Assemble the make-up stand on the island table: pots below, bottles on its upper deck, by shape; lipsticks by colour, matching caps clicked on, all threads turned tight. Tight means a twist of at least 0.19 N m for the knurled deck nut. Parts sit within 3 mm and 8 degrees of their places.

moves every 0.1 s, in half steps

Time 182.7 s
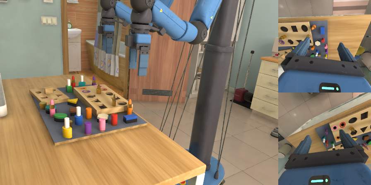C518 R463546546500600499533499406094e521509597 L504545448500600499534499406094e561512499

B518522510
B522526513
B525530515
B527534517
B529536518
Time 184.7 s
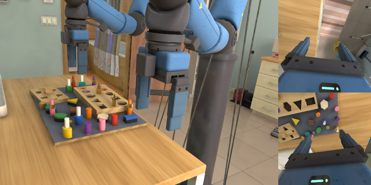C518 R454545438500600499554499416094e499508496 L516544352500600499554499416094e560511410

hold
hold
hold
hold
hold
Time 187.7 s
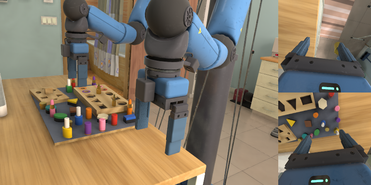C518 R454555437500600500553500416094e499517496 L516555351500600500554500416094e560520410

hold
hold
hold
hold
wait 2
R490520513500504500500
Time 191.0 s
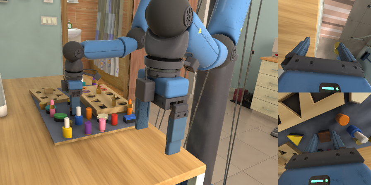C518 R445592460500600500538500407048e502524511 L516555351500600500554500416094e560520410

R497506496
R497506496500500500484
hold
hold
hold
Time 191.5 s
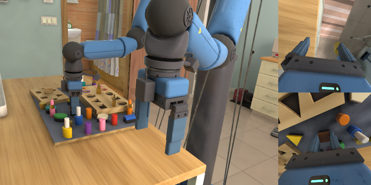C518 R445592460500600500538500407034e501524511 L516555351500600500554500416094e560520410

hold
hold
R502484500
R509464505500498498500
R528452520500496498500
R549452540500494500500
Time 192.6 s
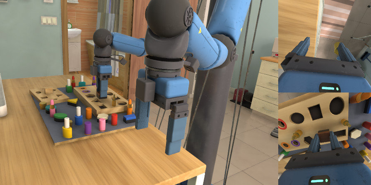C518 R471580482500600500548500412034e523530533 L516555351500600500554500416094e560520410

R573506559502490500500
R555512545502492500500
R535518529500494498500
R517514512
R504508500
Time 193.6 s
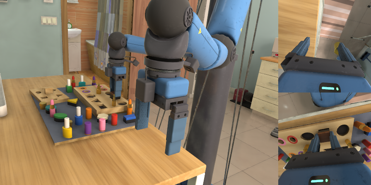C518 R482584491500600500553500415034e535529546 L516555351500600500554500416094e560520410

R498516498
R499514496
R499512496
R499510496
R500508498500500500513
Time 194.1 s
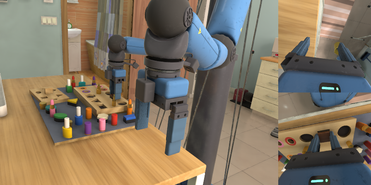C518 R482586491500600500553500415034e535529546 L516555351500600500554500416094e560520410

R500506496
hold
hold
hold
hold
R496486498
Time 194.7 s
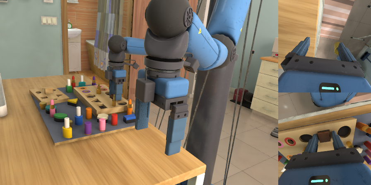C518 R482586491500600500553500415047e535529546 L516555351500600500554500416094e560520410

R489470495
R467472488502498500500
R444482483502496500505
R424494480
R408500476500496500500
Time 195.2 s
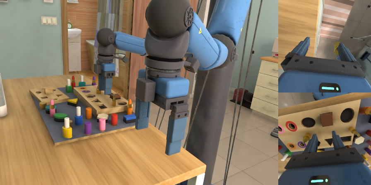C518 R468580488500600500555500416052e529530538 L516555351500600500554500416094e560520410

R402502474
R404506474500496500500
R408516476500496502500
R414526477502496502500
R434532482
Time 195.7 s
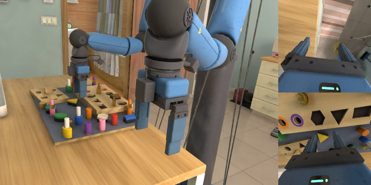C518 R443584482500600501558501418052e510528524 L516555351500600500554500416094e560520410

R457532487500498500500
R481522492
R495508495
hold
hold
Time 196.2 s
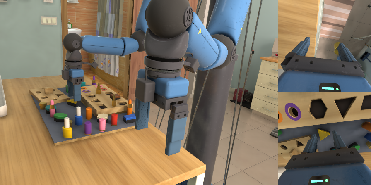C518 R439587481500600500558500419052e506527522 L516555351500600500554500416094e560520410

hold
hold
R497514496
R497524496
R499524496
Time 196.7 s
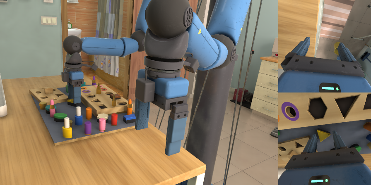C518 R439590481500600500558500419052e505527521 L516555351500600500554500416094e560520410

R499520496
R499516496
R498512498
hold
hold
R499502496500500500484
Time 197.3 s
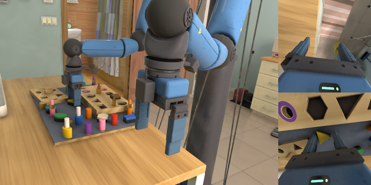C518 R439592481500600500558500419052e505527521 L516555351500600500554500416094e560520410

hold
hold
hold
hold
hold
R498488498
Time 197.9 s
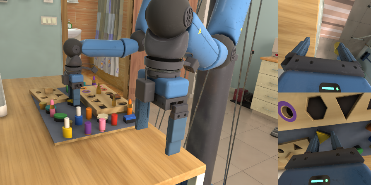C518 R439592481500600500558500419039e505527521 L516555351500600500554500416094e560520410

R500472498500498500500
R510458497500494500500
R521452495500488500500
R537466493500480498500
R552486490500472498500
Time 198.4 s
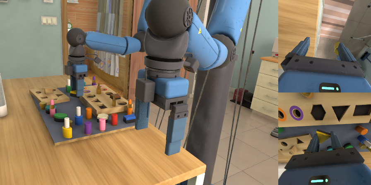C518 R444581481500600500566500425039e509528523 L516555351500600500554500416094e560520410

R560500491502468500500
R560502491500468500500
R558504491500470498500
R556506491500470498500
R541512491500476500500
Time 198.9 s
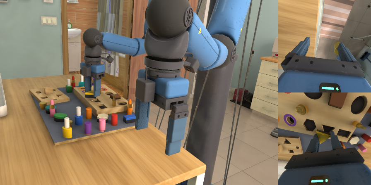C518 R460581479500600500585500447039e519530529 L516555351500600500554500416094e560520410

R525516493500486500500
R511514495
R502508496
hold
hold
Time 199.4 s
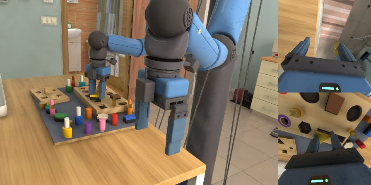C518 R464583479500600500588500453039e521530531 L516555351500600500554500416094e560520410

R499506496
R500510496502500498500
R500514496
R499516496
R498514498
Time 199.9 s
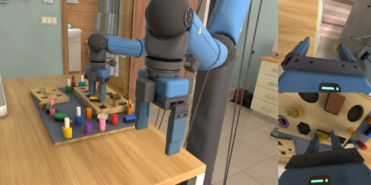C518 R464585478500600501588500453039e520530530 L516555351500600500554500416094e560520410

R498512498
R498512498
R499510496500500500513
hold
hold
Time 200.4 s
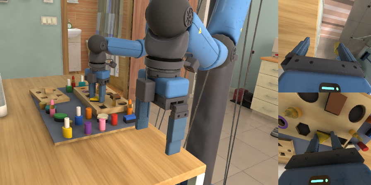C518 R464586479500600500588500453039e520530530 L516555351500600500554500416094e560520410

hold
hold
hold
hold
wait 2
R497486496500498500500
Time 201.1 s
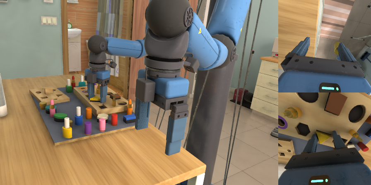C518 R464586479501600500588500453052e520530530 L516555351500600500554500416094e560520410

R489470493500496500500
R466472484500488500500
R441482473500480500500
R420492464500472500500
R408500458500468500500
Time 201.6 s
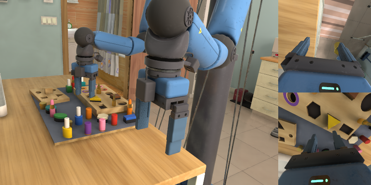C518 R450580473500600500595500470052e511528522 L516555351500600500554500416094e560520410

R406504458500468500500
R406506458500468500500
R408516458500468502500
R414526461500470502500
R433532470500476502500
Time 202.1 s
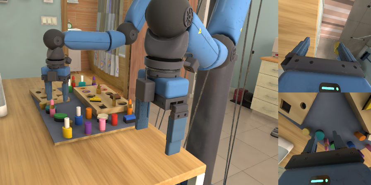C518 R426583463500600500600500499052e490519508 L516555351500600500554500416094e560520410

R454534478500484502500
R479524487
R493510493
hold
R499504496500500500500
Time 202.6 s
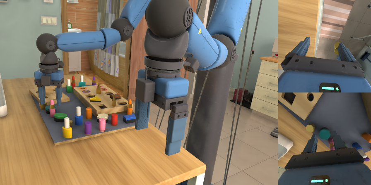C518 R422587461500600500600500504052e485515504 L516555351500600500554500416094e560520410

hold
R497506496
R495516493
R495524493
R497526494
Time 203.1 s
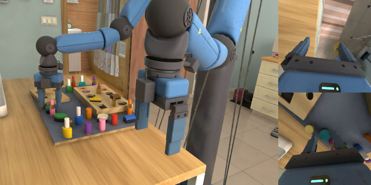C518 R422590461500600500600500504052e484514503 L516555351500600500554500416094e560520410

R499524496
R499518496
R497512496
R497508496
hold
R497506496500500500485
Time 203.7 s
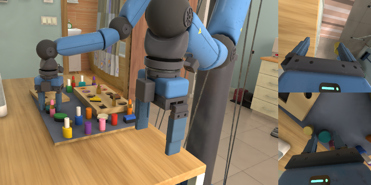C518 R422592460500600500600500504052e483513503 L516555351500600500554500416094e560520410

hold
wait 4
R499504496
hold
hold
hold
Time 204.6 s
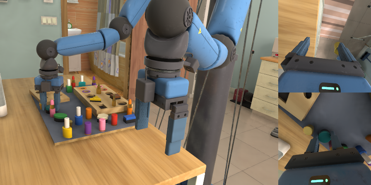C518 R422592460500600500600500504039e483513503 L516555351500600500554500416094e560520410

R508484499500502498500
R524462503
R547446510502502500500
R569436515502502500500
R580432518
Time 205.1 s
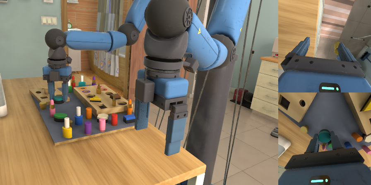C518 R432580463500600500600500502039e494521509 L516555351500600500554500416094e560520410

R584438519500502498500
R590454519
R596472520
R602488521502502498500
R604498523
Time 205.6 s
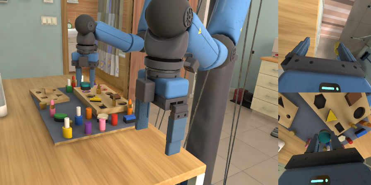C518 R457568469500600500600500501039e512528521 L516555351500600500554500416094e560520410

R606504523500502498500
R606506523500502498500
R602512523
R590522519500502498500
R563546512
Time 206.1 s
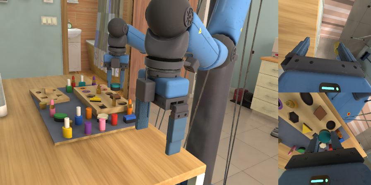C518 R485570477500600500600500499039e527530538 L516555351500600500554500416094e560520410

R533564506
R514562502
R502548496
R500528496
hold
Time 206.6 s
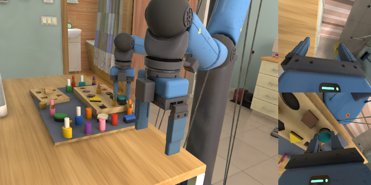C518 R490583478501600500600499498039e529530542 L516555351500600500554500416094e560520410

hold
hold
hold
R499506496500500502500
R499510496
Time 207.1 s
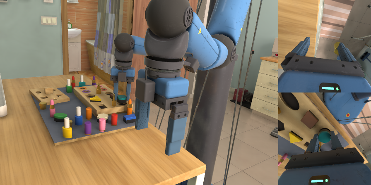C518 R490583478500600500600500498039e529530543 L516555351500600500554500416094e560520410

R500514498
R500516498
R499514496
R499512496
R498510498
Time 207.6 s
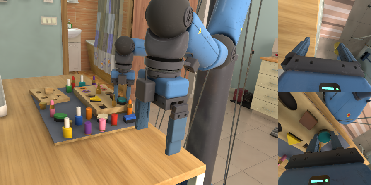C518 R490586478500600500600500498039e530530543 L516555351500600500554500416094e560520410

R498508498502500500513
hold
hold
hold
hold
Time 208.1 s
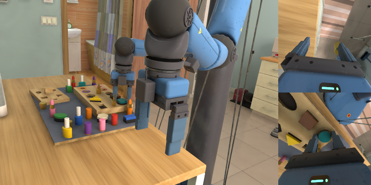C518 R490586478500600500600500498053e529530543 L516555351500600500554500416094e560520410

hold
R500504496
hold
hold
hold
R498486498
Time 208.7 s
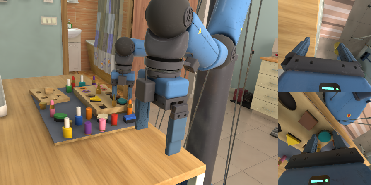C518 R490586478500600500600500498052e529530543 L516555351500600500554500416094e560520410

R499466496
R497448492498500500500
R492438483494500499493
R479452457486500500500
R466478431478500499500
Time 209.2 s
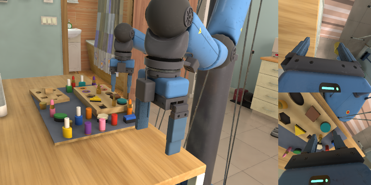C518 R488573474499600494600500499051e528530540 L516555351500600500554500416094e560520410

R458508416474500499500
R455532412472500501500
R456548414472500501500
R461556425474500501500
R472554446480500502500
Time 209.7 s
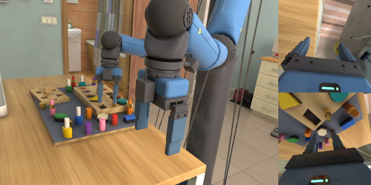C518 R477580452500595470600500499045e522530531 L516555351500600500554500416094e560520410

R486544468488500501500
R494526485
hold
R498506498
hold
hold
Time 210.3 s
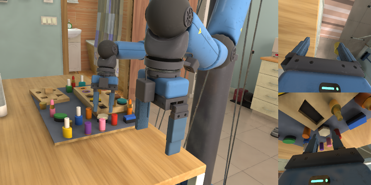C518 R475586448500594465600500499045e521530530 L516555351500600500554500416094e560520410

hold
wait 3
R500514496
R500524496
R500526496
R499520496
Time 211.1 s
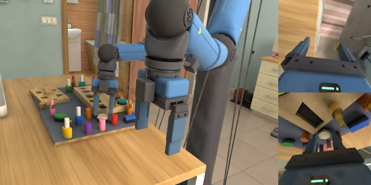C518 R475590448500594465600500499045e521530529 L516555351500600500554500416094e560520410

R499516496
R499512496
hold
hold
R498504498500500500490
hold
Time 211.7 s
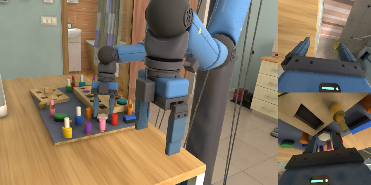C518 R475591448500593464600500499045e521530529 L516555351500600500554500416094e560520410

hold
hold
hold
hold
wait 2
R500486496
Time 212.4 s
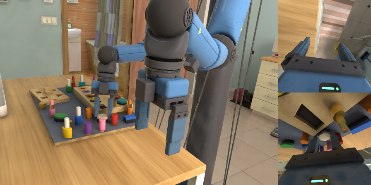C518 R475591448499593464600500499038e521530529 L516555351500600500554500416094e560520410

R498466500502500498500
R490448513502504498500
R480438532502512500500
R471454557500518500500
R462476576500524500500
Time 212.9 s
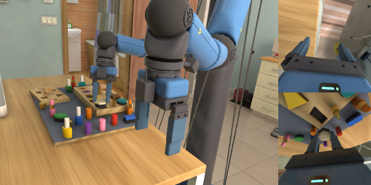C518 R471577456497594465600500491038e524530533 L516555351500600500554500416094e560520410

R459492586500528500500
R459500588500528500500
R457504587502528500500
R457506585502528500500
R460512580502526500500
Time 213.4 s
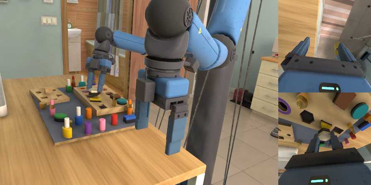C518 R460576481488594467594499465038e533530540 L516555351500600500554500416094e560520410

R465518572502524500500
R476528549502516500500
R487534525502508500500
R493522507
R496510500
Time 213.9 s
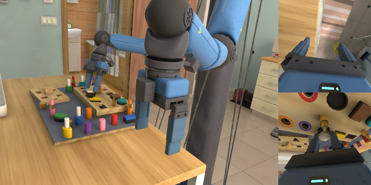C518 R454581493485594469589499454038e536529540 L516555351500600500554500416094e560520410

hold
hold
hold
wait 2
R499500494
hold
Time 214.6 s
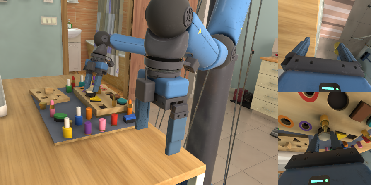C518 R454581493484594469589500454038e536529540 L516555351500600500554500416094e560520410

hold
hold
R500508498498502500500
R500512500498502502500
R500514500
R500516498
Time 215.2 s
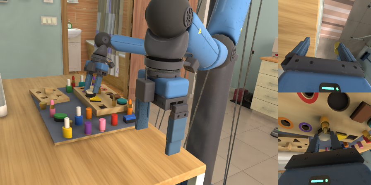C518 R454583493483593468588500453038e537529540 L516555351500600500554500416094e560520410

R500516496
R500514496
R500510496
R500508498500500500513
hold
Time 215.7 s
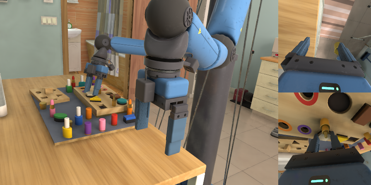C518 R454585493483593468588500453038e537529540 L516555351500600500554500416094e560520410

hold
R500504496502500498500
hold
hold
hold
hold
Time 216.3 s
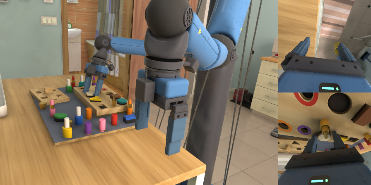C518 R454585493483593469588500453051e537529540 L516555351500600500554500416094e560520410

R499484496500502500500
R497468492500504500500
R491470477502512496500
R485482460503522494493
R480494449505530495500
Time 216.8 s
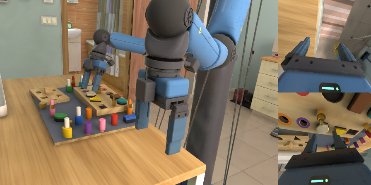C518 R453579489482594471583499445051e533530539 L516555351500600500554500416094e560520410

R479500445505534493500
R479502443503534492500
R479504443503534492500
R479504445505534493500
R479504445505534495500
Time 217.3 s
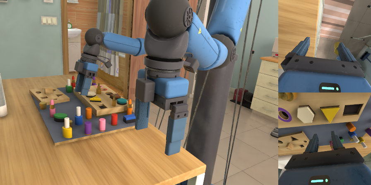C518 R447579474481596481561497421044e520530531 L516555351500600500554500416094e560520410

R479504443503534494500
R481504443503536492500
R481504445503536492500
R479504445505534493500
R479502443505534493500
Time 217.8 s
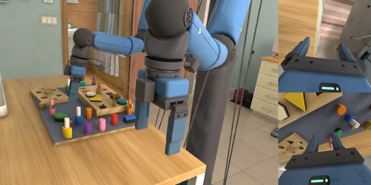C518 R442579460482598491531497405044e508527517 L516555351500600500554500416094e560520410

R481504443503534494500
R481518443503534494500
R481530445503532494500
R483536456503526494500
R488536468502520496500
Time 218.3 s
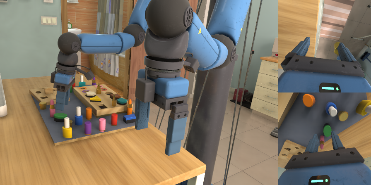C518 R437584446486599499501499400044e497519502 L516555351500600500554500416094e560520410

R494526481
hold
R499504496500500500500
hold
R499506496
